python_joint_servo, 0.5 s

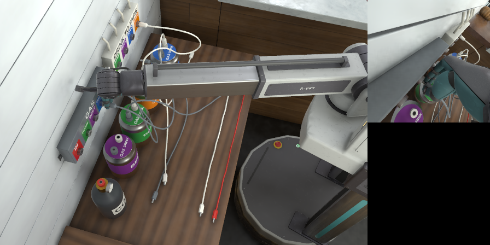R joints -39 95 304 -27 -90 101, 736 449 1065, 6 25 -97, 50 -85 -18, 9, tips 12 33 122, 21 55 121, 6 58 122, -8 28 64, -18 31 56. Torso joints 709. Base. Camera 150 905 2155, 26 -42 -87, -85 -53 0
arm.servo_j([-0.673, 1.656, 0.304, -0.477, -1.574, 1.765])
arm.gripper.move(0.009)
arm.move_thumb(0.012, 0.033, 0.122)
arm.move_index(0.021, 0.055, 0.121)
arm.move_middle(0.006, 0.058, 0.122)
arm.move_ring(-0.008, 0.028, 0.064)
arm.move_little(-0.018, 0.031, 0.056)
torso.move(0.709)
base.move(0.000, 0.000, 0.000)

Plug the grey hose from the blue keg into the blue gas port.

arm.servo_j([-0.677, 1.656, 0.296, -0.479, -1.563, 1.768])
arm.gripper.move(0.000)
arm.move_thumb(0.018, 0.056, 0.113)
arm.move_index(0.022, 0.050, 0.119)
arm.move_middle(0.006, 0.049, 0.118)
arm.move_ring(-0.009, 0.029, 0.062)
arm.move_little(-0.017, 0.031, 0.057)
base.move(0.001, 0.000, 0.000)
